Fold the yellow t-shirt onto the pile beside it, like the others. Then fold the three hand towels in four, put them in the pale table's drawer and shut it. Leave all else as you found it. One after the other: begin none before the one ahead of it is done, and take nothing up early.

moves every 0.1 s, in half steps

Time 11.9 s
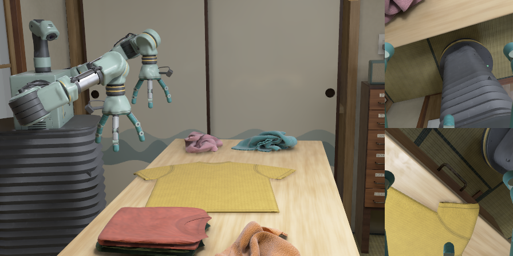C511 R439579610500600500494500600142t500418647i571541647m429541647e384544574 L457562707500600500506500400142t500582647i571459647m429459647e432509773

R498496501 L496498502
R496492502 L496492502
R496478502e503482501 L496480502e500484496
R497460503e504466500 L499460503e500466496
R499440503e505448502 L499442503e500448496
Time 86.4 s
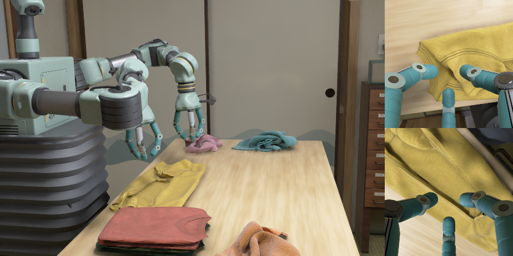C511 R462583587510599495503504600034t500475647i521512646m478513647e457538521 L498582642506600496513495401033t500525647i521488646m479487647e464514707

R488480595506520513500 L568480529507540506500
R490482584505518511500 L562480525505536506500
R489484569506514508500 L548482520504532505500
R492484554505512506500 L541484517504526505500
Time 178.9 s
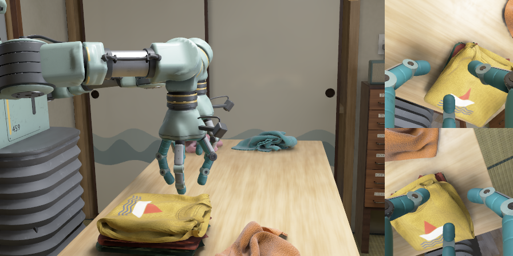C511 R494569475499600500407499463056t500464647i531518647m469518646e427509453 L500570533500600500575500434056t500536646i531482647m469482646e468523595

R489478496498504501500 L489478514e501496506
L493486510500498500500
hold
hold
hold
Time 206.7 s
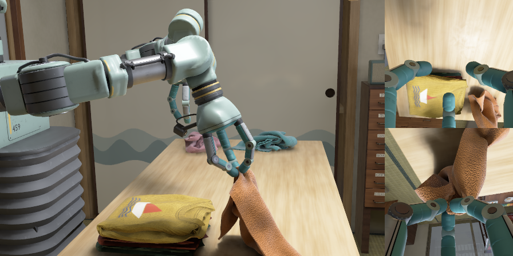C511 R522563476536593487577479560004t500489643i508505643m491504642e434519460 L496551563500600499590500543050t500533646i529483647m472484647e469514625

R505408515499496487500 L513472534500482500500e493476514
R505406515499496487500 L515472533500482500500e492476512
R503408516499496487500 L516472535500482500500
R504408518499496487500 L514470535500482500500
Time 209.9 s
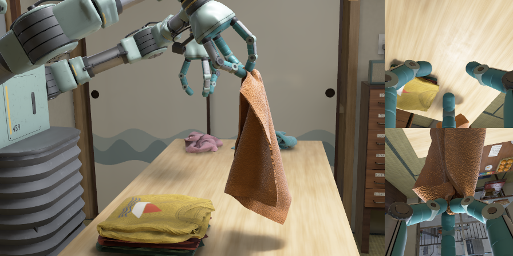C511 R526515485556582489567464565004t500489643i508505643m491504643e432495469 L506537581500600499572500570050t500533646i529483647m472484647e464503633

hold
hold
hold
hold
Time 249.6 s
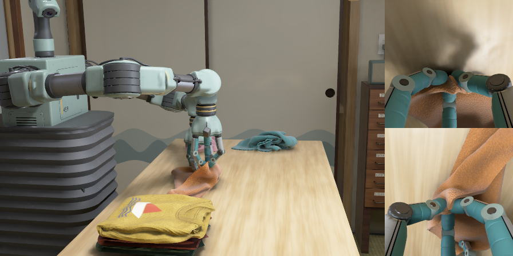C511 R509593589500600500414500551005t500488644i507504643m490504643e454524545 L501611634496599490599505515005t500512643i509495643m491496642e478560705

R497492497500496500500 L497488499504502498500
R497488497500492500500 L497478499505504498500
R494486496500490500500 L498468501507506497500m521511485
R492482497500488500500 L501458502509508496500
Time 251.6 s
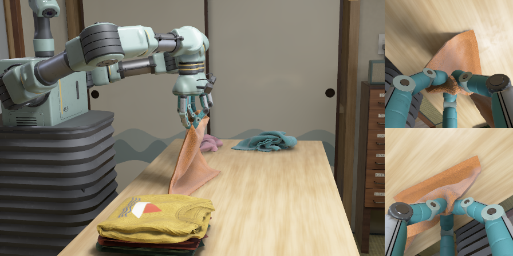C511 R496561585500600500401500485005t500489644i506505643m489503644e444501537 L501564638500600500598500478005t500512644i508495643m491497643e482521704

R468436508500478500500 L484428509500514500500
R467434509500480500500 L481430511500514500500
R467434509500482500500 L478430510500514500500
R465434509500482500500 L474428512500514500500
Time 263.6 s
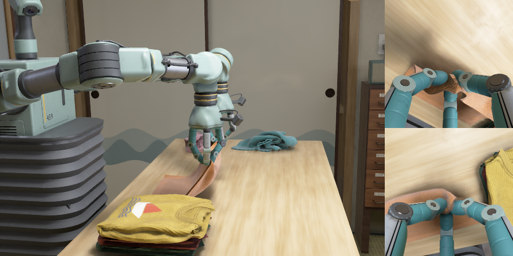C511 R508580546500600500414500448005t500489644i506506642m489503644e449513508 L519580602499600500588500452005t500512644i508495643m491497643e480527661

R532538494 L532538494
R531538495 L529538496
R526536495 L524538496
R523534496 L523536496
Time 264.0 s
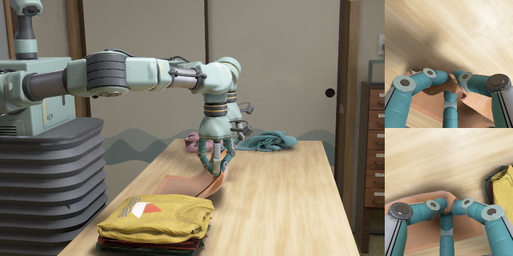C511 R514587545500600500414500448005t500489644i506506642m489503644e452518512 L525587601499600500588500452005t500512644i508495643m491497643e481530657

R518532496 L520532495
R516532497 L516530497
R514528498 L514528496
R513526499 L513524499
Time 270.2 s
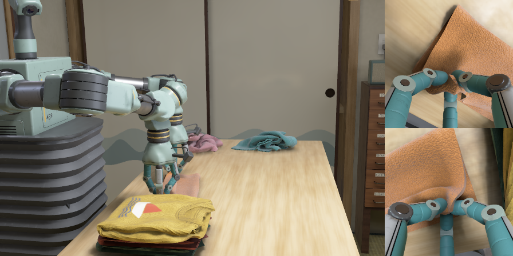C511 R476603551500600500414500448005t500489644i506506642m489503644e442525493 L483603609500600500588500452005t500512644i508495643m491497643e476546678

R507478501 L514472498
R509474500 L516468497
R511472500 L523462496
R513470499 L524458496
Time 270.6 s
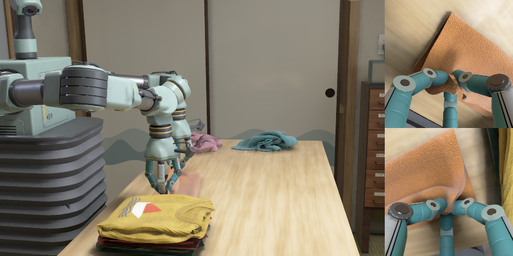C511 R477600551500600500414500448005t500489644i506506642m489503644e442523493 L485599608500600500588500452005t500512644i508495643m491497643e477543678

R514468498 L529456496
R514466498 L531458497
R519468498499500498500 L533464496499500498500
R523470496498500496500 L537470494499500494500
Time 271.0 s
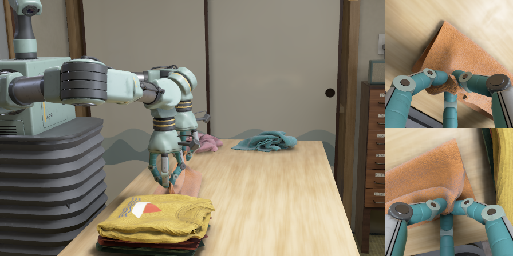C511 R481595551500600500414500448005t500489644i506506642m489503644e442520494 L491592607500600500588500452005t500512644i508495643m491497643e478538676

R529472496499500494500 L545474493499500492500
R534472493499500492500 L551476492499500487500
R541474493498500490500 L557478490498500486500
R545474493497500488500 L559480491498502486500
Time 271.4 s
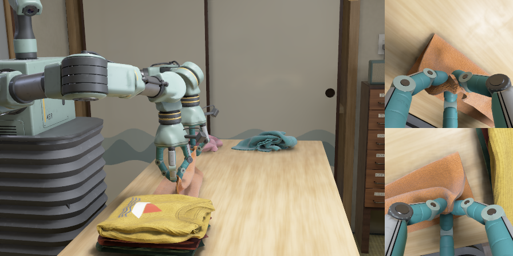C511 R486591550504600499414503448005t500489644i506506642m489503644e442517495 L500588606505600499588495452005t500512644i508495643m491497643e478535674

R545478493497500488500 L559482491498502486500
R541480494497500488500 L553486491498502486500e503500483
R531484495497500488500 L539490493498500486500
R518488496499500487500 L524492496497500484500
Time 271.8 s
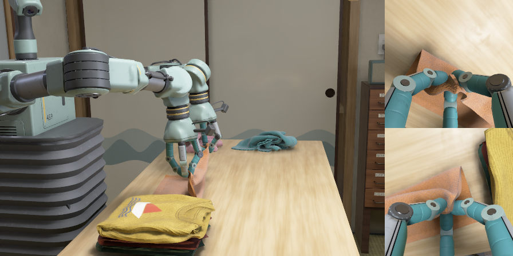C511 R494588549511599498415508448005t500489644i506506642m489503643e443516497 L509586604513599498587487452005t500512644i508495643m491497643e479533672

R502494499497500484500 L500496500495500480500
R484502503498500481500 L477500504495500474500
R468510506495500478500 L453510508495500469500
R455516507496500477500 L441514511495500469500
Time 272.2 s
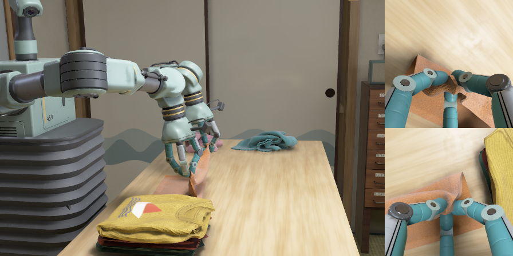C511 R493588549520598496416515448005t500489644i506506642m489503643e442516495 L508586604526596495584475452005t500512644i508495643m491498642e478535676

R453518508497500479500 L437518511493500470500
R455522507498500481500 L441518511493500475500
R461524507498500486500 L447524509495500480500e495502518
R465528505497500488500 L454528510497500484500e497494512
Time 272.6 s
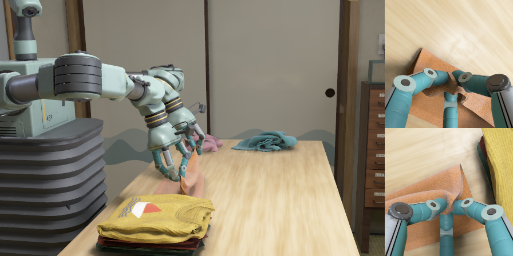C511 R486591550531595494418524448005t500489644i506506642m489502643e440517491 L499590606541591492579460454004t500511643i508495643m491498642e476538681

R467532504498500490500 L459532507499500487500e500486504
R469534505499500492500 L461534507498500490500
R471532504499500492500 L465532505498500490500e501498497
R476528504499500492500 L467530504499500492500e502502495
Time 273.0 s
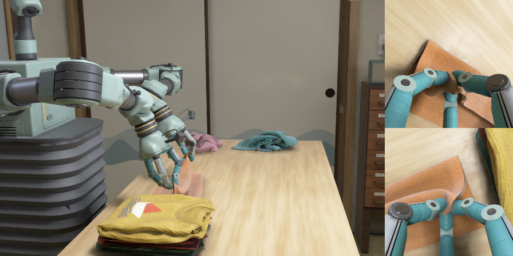C511 R482597550536593493419527448005t500489644i506506642m489502643e440521491 L493595607547588491576454454004t500511643i508495643m491498642e476537681

R477524504 L473524503499500492500e503494492
R482518504499498494500 L477520504499500494500e503492488
R486516502 L482516504499500494500e504482489
R488510503498500496500 L486510502e505476487
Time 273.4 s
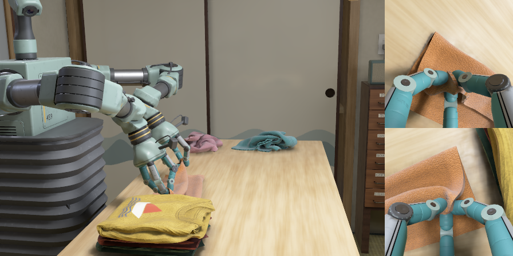C511 R479601551539592493421530447005t500489644i506506642m489502643e440523491 L489600608551586490574451454004t500511643i508495643m491498642e477535679

L490504502e502480490
hold
hold
L498498501
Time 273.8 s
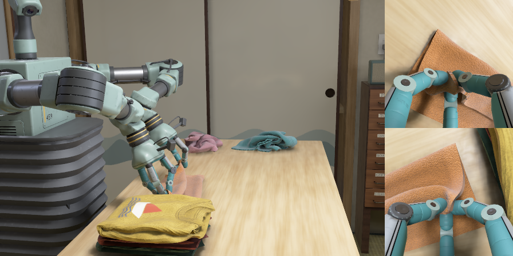C511 R478602551540591492421530447005t500489644i506506642m489502643e441524491 L488600608552585490574450454004t500511643i508495643m491498642e477532678

hold
R497498499
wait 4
R496500500501500502500 L494498501
L488500503502500504500
R492502501502500505500 L483502506501500508500
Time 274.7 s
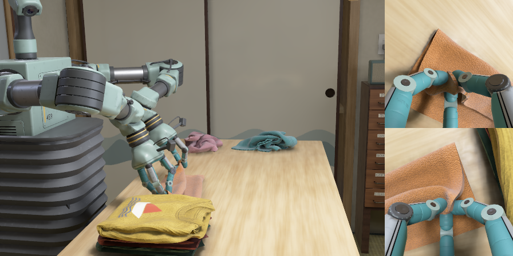C511 R478602551539592492420530447005t500489644i506506642m489502643e441524491 L488601608551585490574450454004t500511643i508495643m491498642e477532678

R490504502501498506500 L476504506503500512500
R488506503502498510500 L473508508502500514500
R486508502501498513500 L471510509504500518500
R484512503503500516500 L469516510504500524500
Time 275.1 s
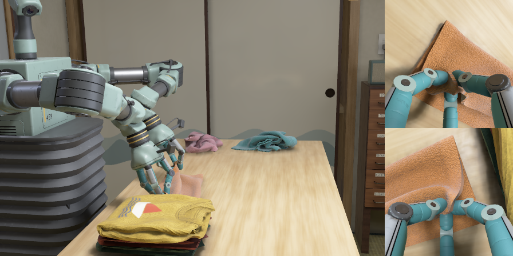C511 R476603551535594494419526447005t500489644i506506642m489502643e440525491 L484602609545589492577457454004t500511643i508495643m491498642e477533679

R480516505504500518500t500517490i481487485 L470520511506500528500t500484491i480512485m521509486
R482514504504500518500t500509494i490492492m515495491 L474520510506500528500t500492495i488507491m513504492
R484508503503500516500t500493500i507502500m498505499 L480514509504500524500t500507501i505497500m496495501
R489502500503500512500t500482503i519509504m486512503 L486506508502500519500t500518503i517490503m484488504
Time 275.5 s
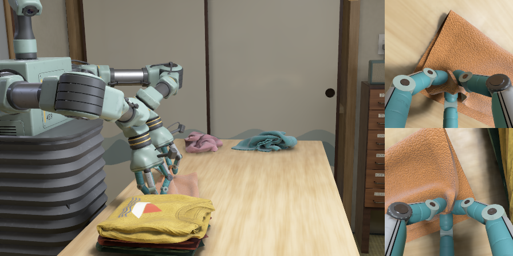C511 R473606552525597495417519448007t500487644i507506642m488503643e440527491 L479606611530595495583471452006t500513644i509495643m490498642e477535681

R489500500502500510500t500480503i522510504m484514503 L491500509501500513500t500520503i519489504m482486504
R492498497t500486502m486510503 L493498508501500508500t500513502m485489503
R491496495501500506500t500495500i507504501m494504501 L494496507501500508500i507496501m493495501
R494496492501500506500 L494496507501500508500i502499500m498499500
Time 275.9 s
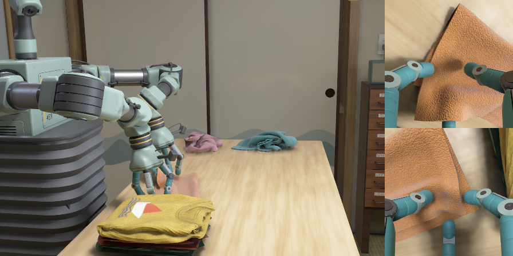C511 R472606551520598497416516448047t500468647i527516646m473516646e440527490 L478606612524597496585477452046t500531647i527484647m473484646e476536682

R494494492501500508500t500501500 L497496508501500508500
R492494493501500508500 L495496509501500506500
R492492493501500508500 L495494509501500506500
R490490492501500508500 L494490511502500510500
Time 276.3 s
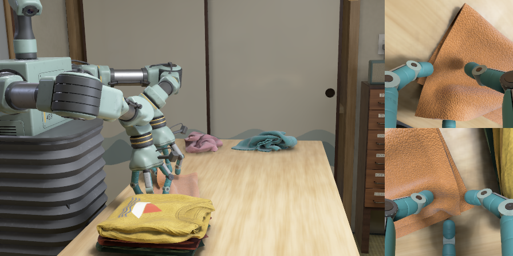C511 R471606550516599497416512448047t500469647i527516646m473516646e439526489 L478606613520598496586481452047t500531647i527484647m473484646e476536684

R487482491501500513500 L492484512503500516500
R482464490504500518500e490472493 L490466516504500523500
R479444492504502523500 L488448521505500526500
R477434497505508520500 L493436523504504524500
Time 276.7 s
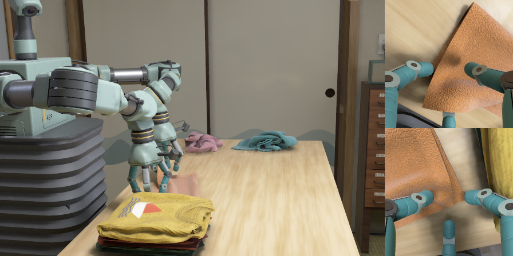C511 R469602548507600499415505448047t500469647i527516646m473516646e437523487 L476602616509600498587491452047t500531647i527484647m473484646e475533686

R476432504502514514500 L501434526504508518500
R473438514501522508500 L514438527502514510500
R473442523500528504500 L525444531502516504500
R473444532501530502500 L536448530501516502500
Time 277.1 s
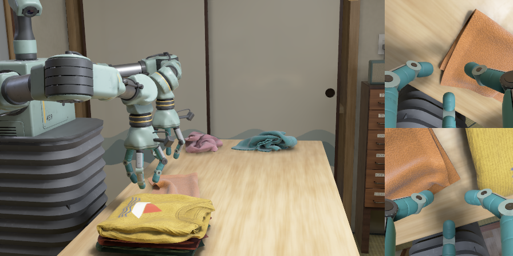C511 R465591550500600500410500457047t500469647i527516646m473516646e436517488 L478592620501600500584499446047t500531647i527484647m473484646e473526690

R474448536500530500500 L540450530501516502500
R477452537500528500500 L542454529500516500500
R478458534500526500500 L538458527500514500500
R480464529500522500500 L532464523500512500500
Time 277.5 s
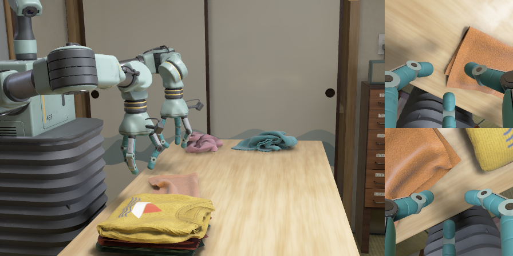C511 R461584555500600500404500471047t500469647i527516646m473516646e438513491 L484585624500600500580500440047t500531647i527484647m473484646e470520694

R483468525500518500500 L528468518502510499500
R486474517500514500500 L519476513502508499500
R489480514500512500500 L513480509
L507488506500504500500
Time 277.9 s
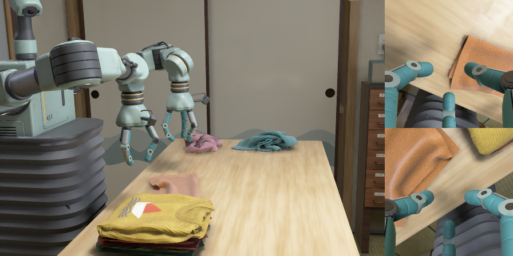C511 R459579559500600500402500482047t500469647i527516646m473516646e439510493 L489580628500600500576500435047t500531647i527484647m473484646e469517695

hold
hold
hold
hold
R501500497 L492500497499498498500t500498499i497501499m502501499
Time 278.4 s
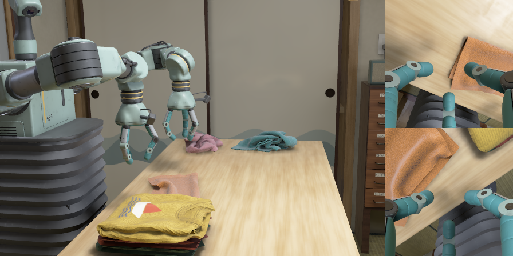C511 R459578560500600500401500484047t500469647i527516646m473516646e439510493 L489580628500600500575500434047t500531647i527484647m473484646e469517695

R506504495 L484504494t500494498i493504498m506504498
R515512493 L475512487499496498500t500499500i498501500m501501500
R522518490 L465516481499496498500t500497499i496503499m504502499
R529522487 L455522474499494498500t500502501i503499501m498498501
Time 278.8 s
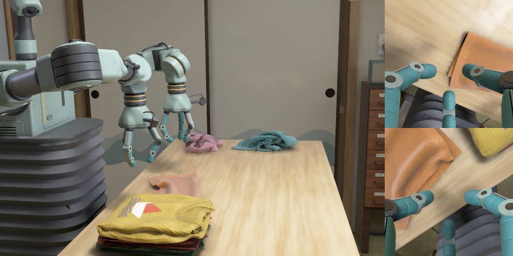C511 R461580559500600500401500484047t500469647i527516646m473516646e439511493 L486581626501600500577499436039t500528646i523486646m476486645e470518695

R535524484 L447524469497494499500
R536524484 L444526468497494497500i503498501
R536526484 L442528469497494497500
R536528484 L445528470498494496500
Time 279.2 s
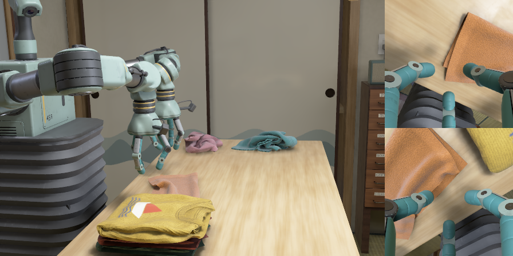C511 R468585556500600500401500484047t500469647i527516646m473516646e440514493 L477586621503600498579497439043t500529646i525485646m474485646e471522692

R535530484 L446530472499494498500
R533532485500500500500 L451530474499494498500e515524471
R529534487 L453534478497492499500e513526475
R526536490 L459538481
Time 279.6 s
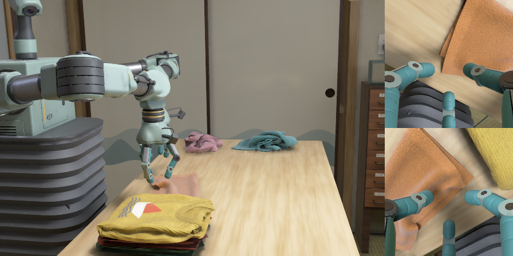C511 R473591554500600500401500484047t500469647i527516646m473516646e441518493 L469592617504600498581495442043t500529646i526485646m474485646e474526688

R523540492 L464544488497496499500
R516548493 L470548492
R515552493 L475554494
R511554495 L480554494
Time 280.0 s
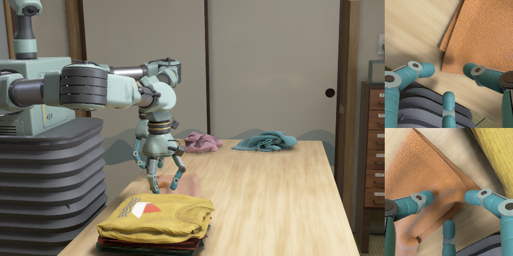C511 R477599552500600500401500484047t500469647i527516646m473516646e442523493 L464601615504600497582495443043t500529646i526485646m474485646e475532685

R511548495 L482550495
R507540497 L485540496
R505528498 L488528497
L491516500
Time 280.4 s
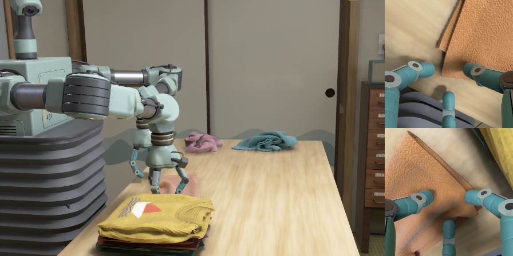C511 R478606552500600500401500484047t500469647i527516646m473516646e443527494 L462607614504600497582495443043t500529646i526485646m474485646e476537683

hold
hold
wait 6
R498502501 L497500499499500498500
R498512501 L496506500498500496500
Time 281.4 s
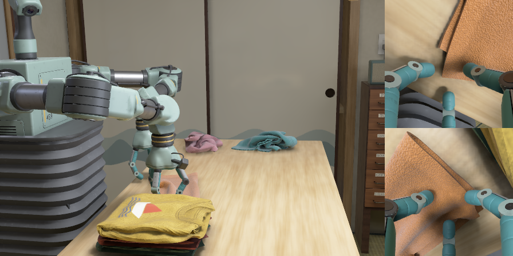C511 R478606552500600500401500484047t500469647i527516646m473516646e443528494 L462608614505600497582494443043t500529646i526485646m474485646e476538683

R498518501 L494510501
R498516501
R498508501 L496504502
R498504501 L498502501
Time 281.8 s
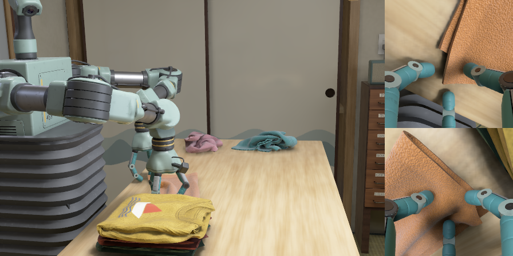C511 R478609552500600500401500484046t500469646i527516646m473516646e443530494 L461610614506600496582493443043t500530646i526485646m474485646e475539683

R498500501i500499500
L499502498
Ri499499500
R498500501
Lt500499500i498501500m501501500
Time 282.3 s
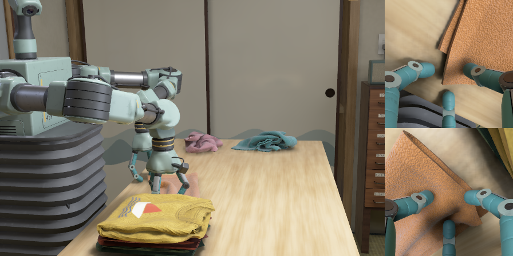C511 R478609552500600500401500484046t500469646i527515646m474516646e443530494 L462610614506600496582493443043t500529646i526485646m474485646e475540683

Rm499499501 Lt500495499i492504498m507504498
Rt500499500i500500501 L500500500499500498500t500497500i497502500m503502500
L502500499t500497499i496502498m503502499
L502500499t500491497i490506495m510506496
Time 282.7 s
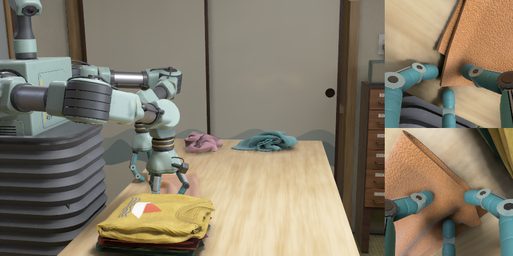C511 R478609552500600500401500484046t500469646i527515647m474515647e443530494 L462610614507600496582492443033t500526645i520488645m479488645e475540683

L503498497499498498500t500500501i500500501m500500501
L503498497t500496499i495503499m505503499
L503498497499500498500t500488495i486508493m514508493
Rt500499501 L503500497498500496500t500479490i475515484m525515484
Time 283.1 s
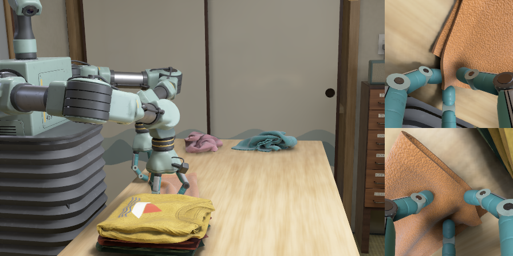C511 R478609552500600500401500484046t500469646i527515647m474515647e443530494 L463610613508600495582491443009t500516642i509495640m490494641e476540683

Lm520512487
L502500499498500496500t500487494i487508492m514508492
Ri500500499 L502500499497500497500
Rm498500500 L504500498t500486493i487508492m514508491
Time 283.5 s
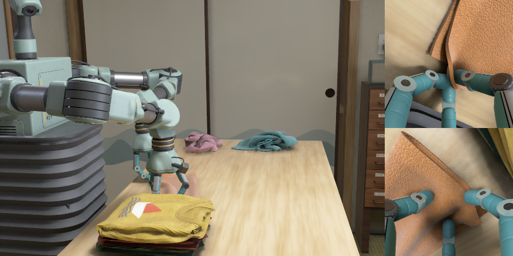C511 R478609552500600500401500484046t500469647i527515647m474515647e443530494 L463611613510599494582489443001t500514643i504497639m494496640e475540683

L503500497497500497500t500484492i486509491m515509490
L503500497498500496500i485509490m516509489
Lt500483491
L500502500i484510489m517510489
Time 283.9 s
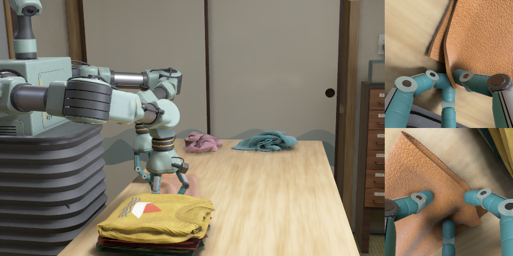C511 R478609552500600500401500484046t500469647i527515646m473515646e443530494 L464611613511599493582487444001t500513644i504496640m494496641e475540683

Ri500500501 L498502501m517511488
Rt500500499 Lt500483491i484511488
L498500501t500482490m518511487
hold
Li483511487
hold
Rt500500501m499501501 L498502501
Ri501501500
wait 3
L500494500
L500490500
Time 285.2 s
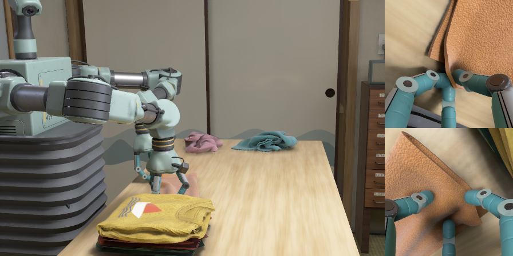C511 R479609552500600500401500484046t500469647i527516647m473516647e443530494 L464611613511599493581486444001t500513644i504497641m494496642e475541683

Rt500499500 L502482499
L504476500
Rm498500500 L508470499m519511486
L511466500
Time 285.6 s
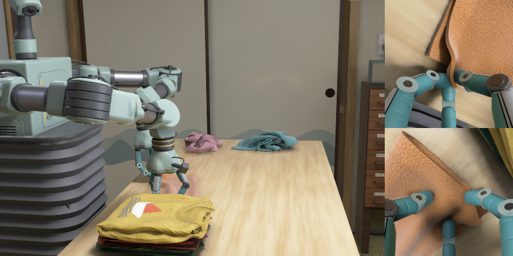C511 R479609552500600500401500484046t500469647i527516647m473516647e443530494 L465608613511599493581487444001t500513644i504497641m494496642e475538684

L516462497
L524458496t500481489
Ri501500500 L534456493
L541458493
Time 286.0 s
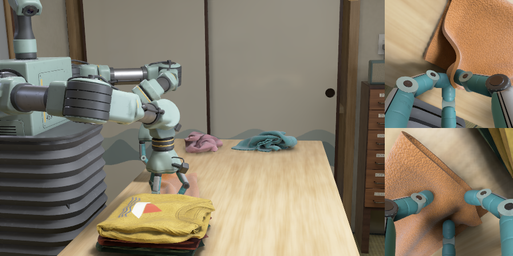C511 R478609552500600500401500484046t500469647i527516646m473516646e443530494 L470601612511599493582487444001t500513644i504497641m494496642e475534684

L547462492
L551466492
L553472491
L555476491502500499500i482511486
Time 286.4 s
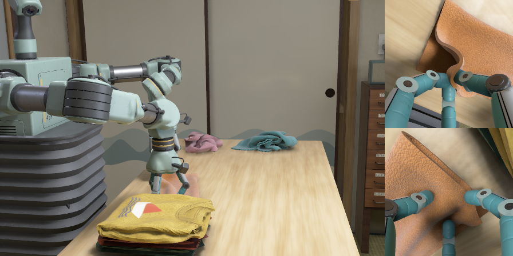C511 R478609552500600500401500484046t500469647i527516646m473516646e443530494 L478596610511599493582487444001t500513644i504497641m494496642e475530684

L560480486
L565482484504500500500
Ri500500501 L570486484504500500500
Rm499500501 L570488484504500500500
